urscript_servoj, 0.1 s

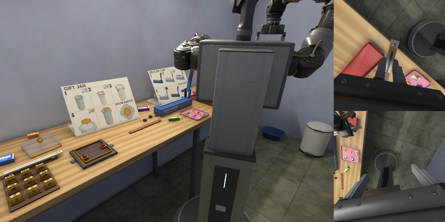R joints 143 26 -90 121 -84 53 -173, 353 -157 477, 0 0 -100, 0 -100 0, 110. L joints 100 2 -115 81 -67 14 79, 553 46 129, 0 0 -100, -100 2 0, 17. Torso joints 775. Base. Camera -883 61 563, 88 27 -39, 29 -96 1
servoj([2.4981, 0.4559, -1.5778, 2.1034, -1.4598, 0.9183, -3.0122]) # right
rq_move(0) # right
servoj([1.7491, 0.0295, -2.0134, 1.4124, -1.1651, 0.2440, 1.3768]) # left
rq_move(216) # left
set_torso([0.775])
set_base([0.000, 0.000, 0.0000])

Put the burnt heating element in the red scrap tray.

servoj([1.7486, 0.0400, -2.0749, 1.3304, -1.1265, 0.2878, 1.1517]) # left
rq_move(255) # left
set_base([0.000, 0.000, -0.0005])
